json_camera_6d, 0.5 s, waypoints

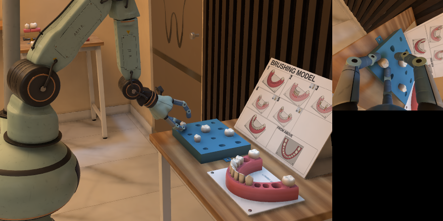R 63 40 1538, 73 48 48, 60 -12 -79, 37, tips 0 -26 146, 23 13 147, -23 13 147. Base. Camera 658, -2 -93 -36
{"arm": {"position": [0.063, 0.040, 1.538], "rotation": [0.321, -0.868, 0.378, 0.603, -0.121, -0.788], "gripper": 0.037, "thumb": [0.000, -0.026, 0.146], "index": [0.023, 0.013, 0.147], "middle": [-0.023, 0.013, 0.147]}, "base": [0.000, 0.000, 0.000]}

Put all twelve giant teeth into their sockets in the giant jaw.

{"arm": {"position": [0.063, 0.043, 1.539], "rotation": [0.320, -0.868, 0.379, 0.603, -0.121, -0.788], "gripper": 0.017, "thumb": [0.000, -0.014, 0.146], "index": [0.012, 0.007, 0.147], "middle": [-0.013, 0.007, 0.147]}, "base": [0.000, 0.000, 0.000]}
